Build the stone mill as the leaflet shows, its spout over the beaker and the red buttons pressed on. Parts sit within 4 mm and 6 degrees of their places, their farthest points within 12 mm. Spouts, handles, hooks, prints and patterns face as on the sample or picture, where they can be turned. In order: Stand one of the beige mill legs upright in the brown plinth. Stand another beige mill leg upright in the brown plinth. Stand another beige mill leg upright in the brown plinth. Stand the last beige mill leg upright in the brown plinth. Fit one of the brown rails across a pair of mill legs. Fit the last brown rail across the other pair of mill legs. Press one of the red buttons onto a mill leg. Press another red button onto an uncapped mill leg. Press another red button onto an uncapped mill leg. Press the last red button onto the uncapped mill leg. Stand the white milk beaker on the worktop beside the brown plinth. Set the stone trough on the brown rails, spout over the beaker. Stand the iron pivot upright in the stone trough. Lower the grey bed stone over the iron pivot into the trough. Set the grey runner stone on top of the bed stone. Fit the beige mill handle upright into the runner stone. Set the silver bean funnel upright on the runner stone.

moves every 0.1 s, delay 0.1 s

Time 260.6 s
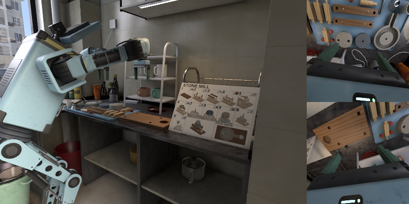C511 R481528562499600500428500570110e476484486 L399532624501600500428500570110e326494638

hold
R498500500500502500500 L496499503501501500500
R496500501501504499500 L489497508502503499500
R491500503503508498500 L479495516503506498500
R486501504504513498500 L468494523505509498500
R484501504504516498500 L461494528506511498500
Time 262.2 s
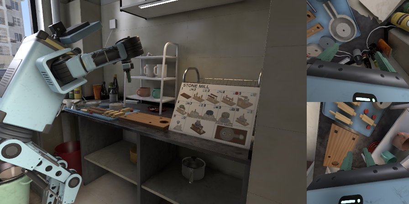C511 R458532568514597520499480598034e475481484 L341527666514594530473474593110e265502629

R483506504507517501500 L459499531509511501500
R483506505508517502500 L467499525507509501500
R483506504508517502500 L477499517505506501500
R484507504508517502500 L488500509
R484508504508517502500 L496500503
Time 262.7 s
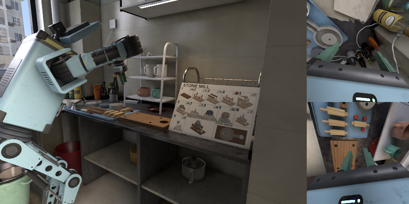C511 R449535570520594528531467589034e474480486 L325527677518591538486464592110e254505622

R484508504508516502500e497498509
R484508505509516502500e496497510
R484509504509516503500e497499510 L500500500
R484510504509516504500
R486510504509516504500
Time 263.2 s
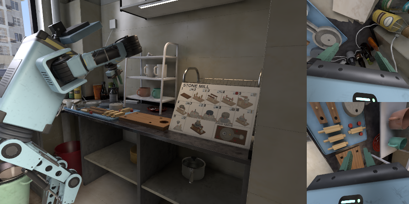C511 R440540572525590536558456569034e473480492 L325527678517591538486464592110e254505622

R486511504509516504500
R486511504510516504500
R486512503510515504500
R487513503510515504500
R488513504510515505500e497509515
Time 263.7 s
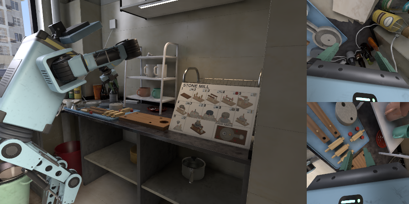C511 R432547574531585543577451540034e471484500 L325527678517591538486464592110e254505622

R489514503511515505500e496509515
R490514503511515505500
R490514503511514506500
R491515503511514506500
R491516502511514506500
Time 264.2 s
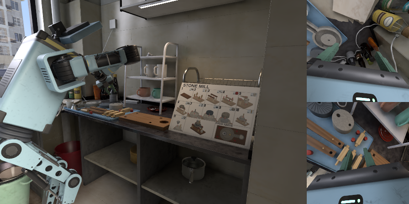C511 R427555576536578551589455507034e470491508 L325527678517591538486464592110e254505622

R492517502511514506500
R495512502508510505500
R498505501
hold
hold
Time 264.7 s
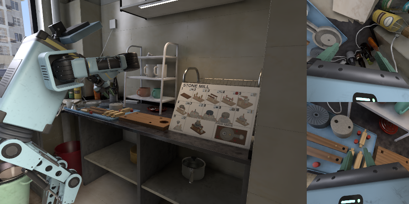C511 R424560577539575554591461489034e469499512 L325527678517591538486464592110e254505622

R498507500505505502500
R496515501510511505500
R495518502512513507500e495523510
R496517502512513507500
R497517501512512507500
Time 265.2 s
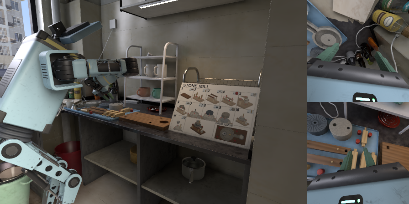C511 R422567577543569558590473466034e467508516 L325527678517591538486464592110e254505622

R497518501512511508500
R498517501512511508500e495523503
R499516501512511507500e494510507
R499514501510509506500e493502509
R499511500508507505500e495500507
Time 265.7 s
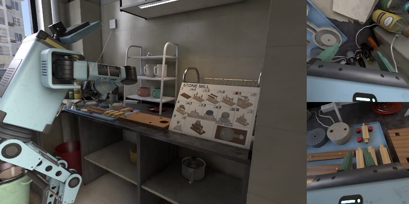C511 R421576578546562564583495444034e465518518 L325527678517591538486464592110e254505622

R500507500505504503500e497501504
R500505500e498502502
R500503500500501501500
hold
R500500500500500500500
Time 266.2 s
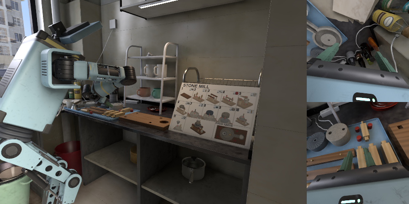C511 R421578578547560564581500441034e464518519 L325527678517591538486464592110e254505622

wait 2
R500505499
R500511498500499500500
R500519497e497509501
R500524497e494503507
R499525498500499500500e491495513
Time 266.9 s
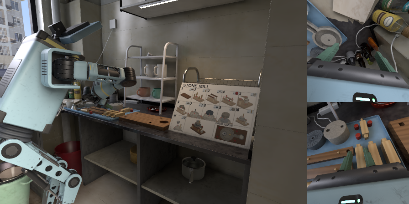C511 R421585577547560565581500441034e463521520 L325527678517591538486464592110e254505622

R499521499e489492515
R500513500e492494510
R500507500e495497506
hold
hold
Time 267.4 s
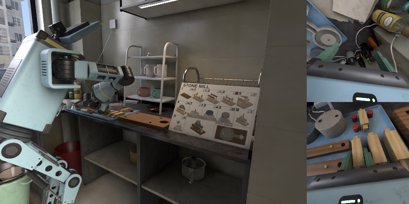C511 R421592577547560565581500442034e459518525 L325527678517591538486464592110e254506622

R500502500
R500502500500500500497
hold
R500502500499500501500
R500502500499500501469
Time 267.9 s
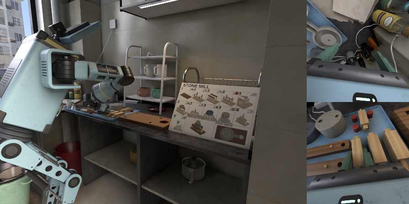C511 R421592577547559565581500442031e459518525 L325527678517591538486464592110e254506622

hold
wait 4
R499497500
R500491499
R503480498499500501500
R506474495497500503500e510474490
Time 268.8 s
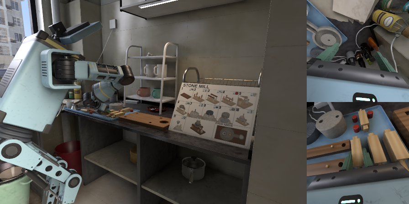C511 R422590576547560565581500442027e461515524 L325527678517591538486464592110e254506622

R513475490492500505500
R521479484488500507500
R527486479486500510500
R531492476485500511500e524471451
R532496475485499511500e518472451 Le501500500
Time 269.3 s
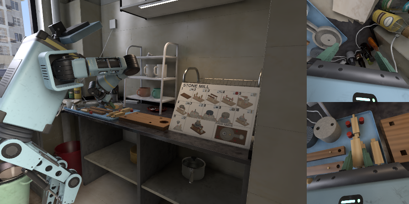C511 R432579568537577551581500442027e473498505 L325527678517591538486464592110e254505622

R532497474484500511500e514475452
R533498474484500510500e510480456
R533498473484500510500e508491458
R533499473484500511500e508500459
R532500472484500511500
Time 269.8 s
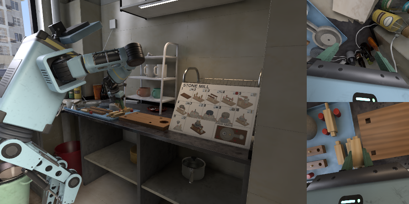C511 R449577554519595526581500442027e479491480 L325527678517591538486464592110e254506622

R532499472484500511500
R532500472484500511500
R532499473484500511500
R531498472484500511500
R531498472484500511500
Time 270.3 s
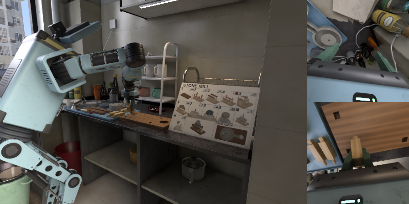C511 R467576539497600497581500441027e480492469 L325527678517591538486464592110e254505622

R531498473484499511500
R532498473484499511500e502511505
R532498473484500511500
R531498473484500511500
R529498474484500510500
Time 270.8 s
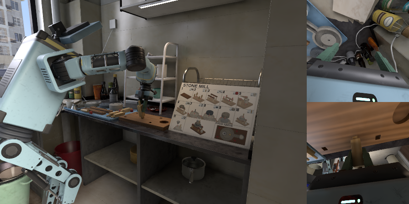C511 R485575524476592469581501441027e480498472 L325527678517591538486464592110e254505622

R525498478487500508500
R521498483490500507500
R514498489493500504500
R506499495
R502500498499499500500
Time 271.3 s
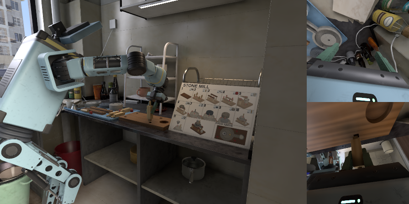C511 R496574515465580452581500441027e480501478 L325527678517591538486464592110e254505622

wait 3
R500500500
hold
hold
R499502500
R499505500
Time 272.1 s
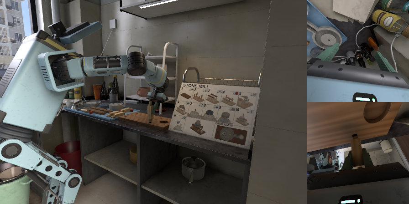C511 R496574515465580452581500442027e480502479 L325527678517591538486464592110e254505622

R499507500501501500500
R499508500
R499509499
R500509500
R500510500
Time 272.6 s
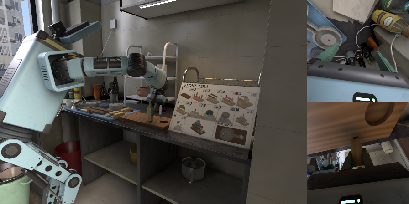C511 R496577515465580452581500441027e480503479 L325527678517591538486464592110e254505622

R500510500
hold
hold
hold
R499510499
R499514499501500499500
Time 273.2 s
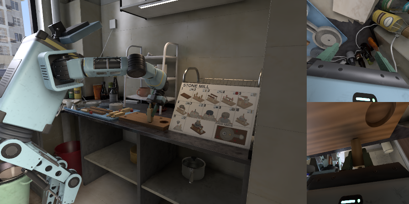C511 R496579515465580452581500441027e480504479 L325527678517591538486464592110e254505622

R499515499
R499515499502500500500
hold
hold
R499514499
hold
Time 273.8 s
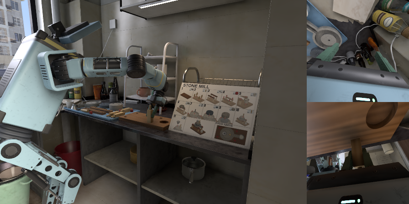C511 R496580515465581453581500441027e481505479 L325527677518591538486464592110e254505622

R499513499
R500508499
R500503499501500500519
R500502500
hold
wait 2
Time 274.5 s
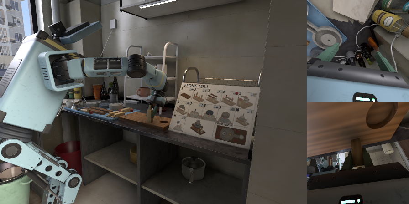C511 R496580514465581453581500441027e481504478 L325527678517591538486464592110e254505622

hold
hold
hold
R500499500
R502496502
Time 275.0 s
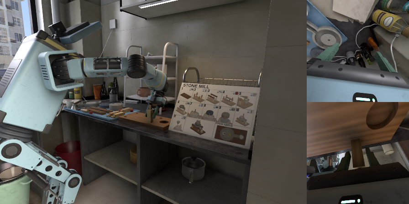C511 R496580514465581454581501441046e481504478 L325527678517591538486464592110e254505622

R503492504
R505483508
R506476511500500499500
R502474516502500498500e498485509
R494477521505500496491
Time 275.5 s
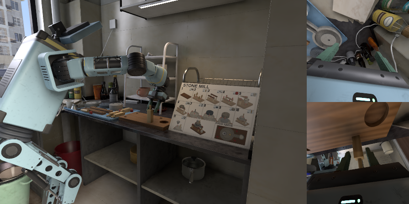C511 R498570520466583455581500441046e480500481 L325527678517591538486464592110e254505622

R480487524509499493500
R469496526512499491500
R462500528515500490500
R460502529516500490500
R459504529516500489500e498489492
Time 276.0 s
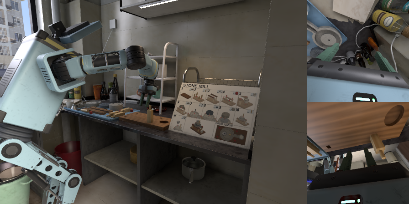C511 R481567534482595475581500442037e480493474 L325527678517591538486464592110e254505622

R459504529515500489500
R458504529515500490500
R459503530516500490500
R459505529516500489500
R459505529516500489500
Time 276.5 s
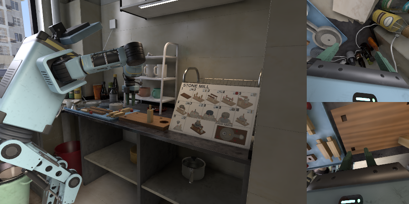C511 R458570550503600504581500442037e478489478 L325527678517591538486464592110e254506622

R459506529516500490500e494494530
R459508529515500490500
R461511528515500490500
R464514525515500490500
R471514521514500491500e489514538
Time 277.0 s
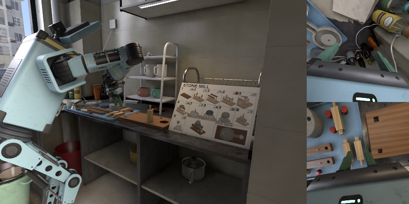C511 R436575565523592531582499443037e474491499 L325527678517591538486464592110e254505622

R479513516511501493500
R488510509506501496500
R496505504503500498500
R500503501
hold
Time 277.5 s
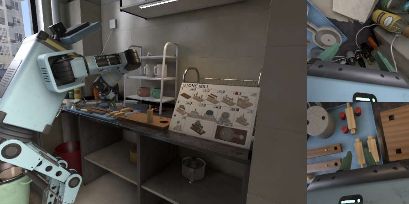C511 R430580569530586541582499442037e471496509 L325527678517591538486464592110e254506622

hold
hold
hold
R500505499
R500511499500501501500
R500519499
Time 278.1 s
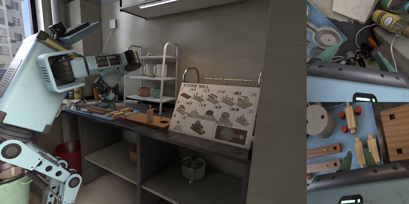C511 R430582569529586541581500442037e471498509 L325527678517591538486464592110e254506622

R501523500e499515505
R500523500e499513505
R500520500
R500514499
R500507499
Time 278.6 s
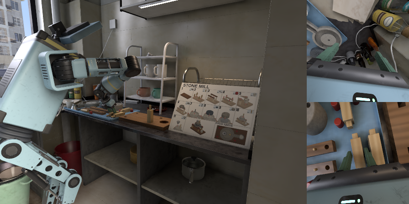C511 R430593569529586541581500442037e470506511 L325527678517591538486464592110e254505622

hold
R500504500
R500504500499501501495
hold
R500504500500500501500
hold
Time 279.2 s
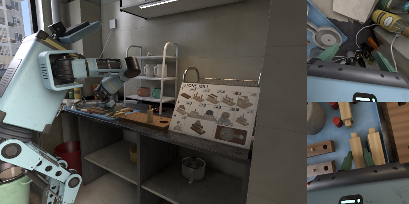C511 R431593569530587540581500441033e470506511 L325527677517591538486464592110e254505622

R500504500500500501468
hold
R499504501
hold
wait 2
R499499501
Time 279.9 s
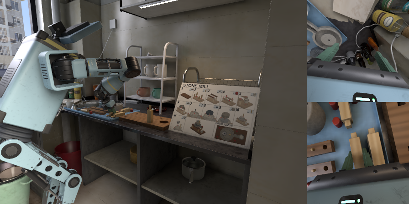C511 R431593569530586540581500441027e470506511 L325527677517591538486464592110e254505622

R499493500
R502482500498499499500e500484498
R505474498497497497500e499474497
R510476496494495496500e499471495
R517481494490493494500
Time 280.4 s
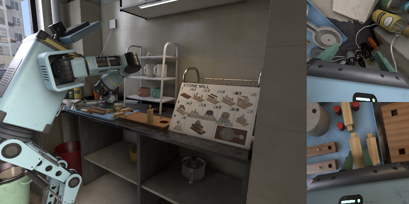C511 R433584568531587537583494445027e470496509 L325527678517591538486464592110e254505622

R522488492488492492500
R524492491487491491500
R526495491486490491500
R526496491486490492500
R526497490485491493500e502494493
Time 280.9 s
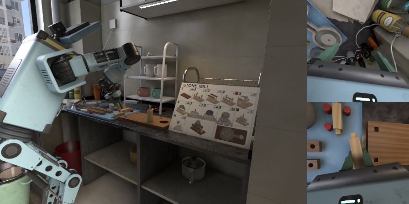C511 R446579563539589522589470465027e470486506 L325527678517591538486464592110e254505622

R527497490485491493500e503499493
R527497491485490493500e504501493
R527497491485490493500e505505493
R526498490485490494500e503502495
R526498490485491494500e503504496
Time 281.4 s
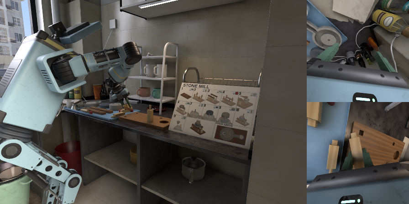C511 R461578558547588504588453493027e472487502 L325527678517591538486464592110e254505622

R527498490484491494500e504508496
R526499490484491496500e503507497
R527497491484491496500e503508497
R527498490483491496500e503507497
R526498490483491497500e502505498
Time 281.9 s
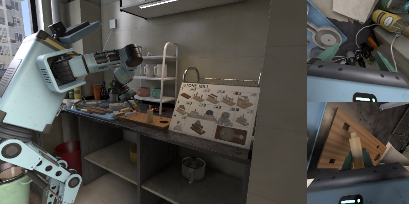C511 R476577553555582487582449524027e474491500 L325527678517591538486464592110e254506622

R526497491484491497500e503508497
R526498490484491497500e502508499
R526498490483492498500e499501503
R526498491483492498500e499502504
R526497491483492499500e502509500
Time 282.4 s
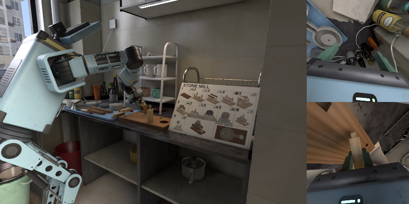C511 R490575548562573472574458552027e474494500 L325527678517591538486464592110e254505622

R526498490482493499500e501508502
R526498490482493499500e499504506
R526497491482493500500
R525498491483493501500
R525498492483494501500
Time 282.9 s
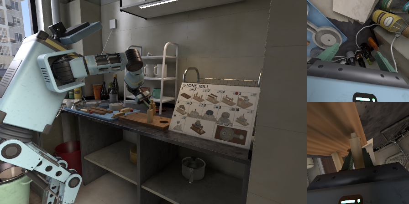C511 R505574542567561458565479573027e474496502 L325527678517591538486464592110e254506622

R524498492482494501500e500511503
R521498493484495501500e501513501
R517499494488496500500
R511498496493498500500
R505500498497499500500
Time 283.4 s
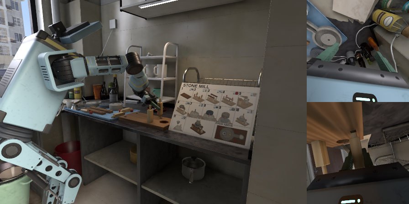C511 R515573539569550449559500580027e473501504 L325527678517591538486464592110e254505622

hold
hold
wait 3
R500503499500501501500
R500506499500502502500
R500509500
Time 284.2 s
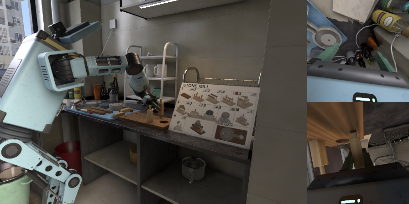C511 R516575538568551448560501580027e473502504 L325527678517591538486464592110e254505622

R500510500
R500512499501500501500
R501516499e502512497
R501521499e503518496
R502525498e502516497
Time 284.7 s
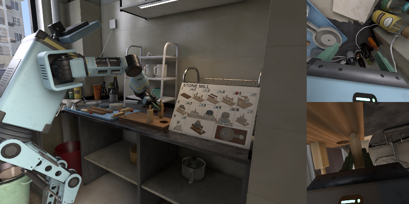C511 R516575539569550447561500579027e473505504 L324527677518591538486464592110e254505622

R502528498e501513497
R502527498502499504500e502514497
Re502511496
hold
hold
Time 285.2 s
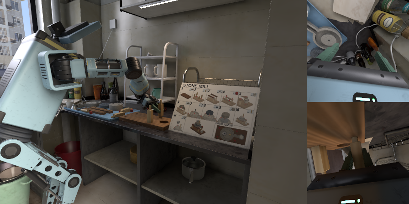C511 R516578539568551448561500579027e474508504 L324527677518591538486464592110e254506622

hold
R501512499
R500505499501500503510
R500504500
R500503500
hold
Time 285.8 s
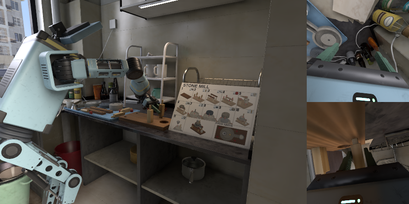C511 R516579539567553448561501579037e474507503 L326527678517591538486464592110e254506622

R499497500
R500486500
R501473499
R500467499
R499468500
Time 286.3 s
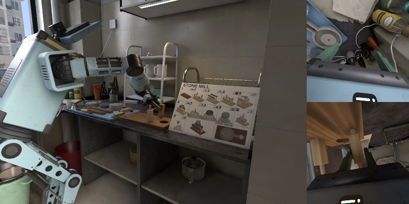C511 R516569539567553448561501579037e475501501 L325527678517591538486464592110e254506622

R500468500
R501470500
R500482499
R500494500
hold
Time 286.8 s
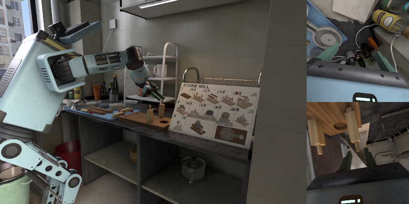C511 R516557538567553448561501579037e475494498 L325527678517591538486464592110e254506622

R500500500500500500463
hold
hold
hold
hold
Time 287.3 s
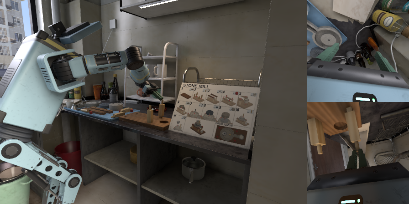C511 R516557538567553448561501579000e475494498 L325527678517591538486464592110e254506622

hold
R500502500
R501506500
R501510500
R501513499
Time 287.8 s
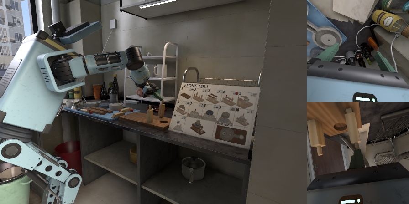C511 R516559538567553448561501579000e475495498 L325527678517591538486464592110e254505622

R501514499
R501513499
R501511500
R500509500
R499509500
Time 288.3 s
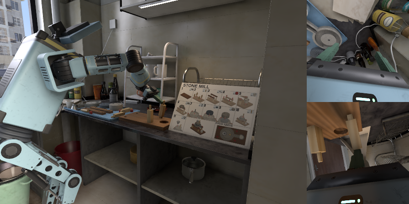C511 R516563538568552448561500579000e475498499 L325527677517591538486464592110e254505622

hold
hold
R499511500
R499512500
R499513500
hold
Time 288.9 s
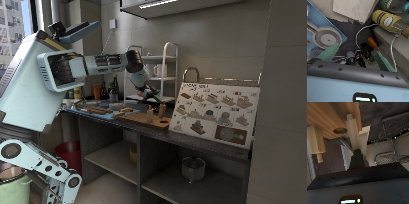C511 R517563538568551447561499579000e475498500 L325527677517591538486464592110e254505622

hold
R499515500
R499516499
hold
R499517500
